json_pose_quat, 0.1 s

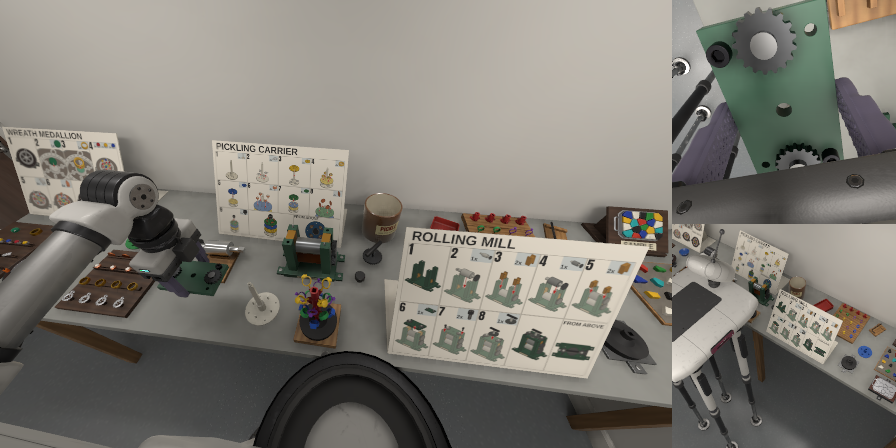R 463 360 1028, 1 0 -100, 100 3 1, 72. Base. Head 9 46. Camera 250 13 1456, 69 10 -72, 15 -99 0
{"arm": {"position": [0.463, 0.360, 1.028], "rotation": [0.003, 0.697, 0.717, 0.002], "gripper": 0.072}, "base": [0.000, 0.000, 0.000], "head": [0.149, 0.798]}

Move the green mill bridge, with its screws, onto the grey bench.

{"arm": {"position": [0.457, 0.369, 0.980], "rotation": [0.003, 0.696, 0.718, 0.002], "gripper": 0.062}, "head": [0.147, 0.798]}
